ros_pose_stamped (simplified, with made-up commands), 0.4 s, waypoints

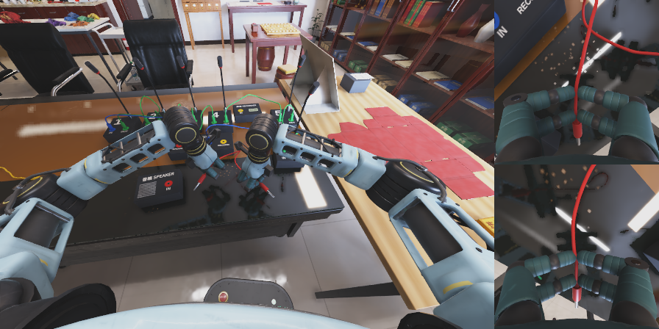R 448 6 43, 5 7 -100, 76 -65 0, 0, tips 19 -8 109, 19 8 109, -19 9 109, -19 -8 109. L 469 152 62, 18 -11 -98, -52 -85 0, 1, tips 19 8 109, 19 -9 109, -19 -8 109, -19 8 109. Base. Head 4 50. Camera 131 6 511, 64 4 -77, 7 -100 0
right_pose: {position: {x: 0.4484, y: 0.0056, z: 0.0428}, orientation: {x: -0.907, y: -0.420, z: -0.039, w: 0.019}}
right_gripper: {position: 0.0000}
right_thumb: {thumb_x: 0.0186, thumb_y: -0.0077, thumb_z: 0.1090}
right_index: {index_x: 0.0186, index_y: 0.0077, index_z: 0.1088}
right_middle: {middle_x: -0.0186, middle_y: 0.0085, middle_z: 0.1090}
right_ring: {ring_x: -0.0186, ring_y: -0.0078, ring_z: 0.1088}
left_pose: {position: {x: 0.4688, y: 0.1517, z: 0.0622}, orientation: {x: 0.956, y: -0.271, z: 0.104, w: 0.029}}
left_gripper: {position: 0.0005}
left_thumb: {thumb_x: 0.0186, thumb_y: 0.0079, thumb_z: 0.1093}
left_index: {index_x: 0.0186, index_y: -0.0088, index_z: 0.1094}
left_middle: {middle_x: -0.0186, middle_y: -0.0083, middle_z: 0.1092}
left_ring: {ring_x: -0.0186, ring_y: 0.0081, ring_z: 0.1090}
base: {forward: 0.0000, left: 0.0000, turn_left: 0.000}
head: {pan: 0.070, tilt: 0.873}

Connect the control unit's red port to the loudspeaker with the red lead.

right_pose: {position: {x: 0.4298, y: 0.0898, z: 0.1100}, orientation: {x: -0.843, y: -0.470, z: -0.228, w: 0.127}}
right_thumb: {thumb_x: 0.0186, thumb_y: -0.0013, thumb_z: 0.1042}
right_index: {index_x: 0.0186, index_y: -0.0018, index_z: 0.1015}
right_middle: {middle_x: -0.0186, middle_y: -0.0010, middle_z: 0.1018}
right_ring: {ring_x: -0.0186, ring_y: 0.0016, ring_z: 0.1016}
left_pose: {position: {x: 0.5255, y: 0.1718, z: 0.1056}, orientation: {x: 0.908, y: -0.223, z: 0.347, w: 0.080}}
left_gripper: {position: 0.0000}
left_thumb: {thumb_x: 0.0186, thumb_y: 0.0014, thumb_z: 0.1048}
left_index: {index_x: 0.0186, index_y: 0.0017, index_z: 0.1029}
left_middle: {middle_x: -0.0186, middle_y: 0.0013, middle_z: 0.1027}
left_ring: {ring_x: -0.0186, ring_y: -0.0014, ring_z: 0.1026}
base: {forward: -0.0001, left: 0.0003, turn_left: 0.000}
head: {pan: 0.073, tilt: 0.873}
